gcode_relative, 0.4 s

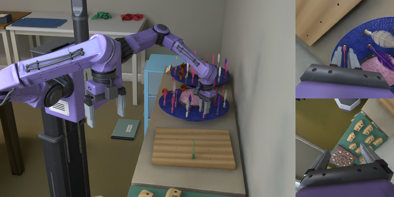R 402 -331 439, 0 0 -100, 39 92 0, 94. L 428 459 92, 0 0 -100, -92 39 0, 22. Base. Camera 959 -1064 965, -44 78 -45, 87 49 0

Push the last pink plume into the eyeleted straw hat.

T2 G91 G1 X0.1 Y-0.1 Z10.4 A0.0 B0.0 C0.0 S22.0
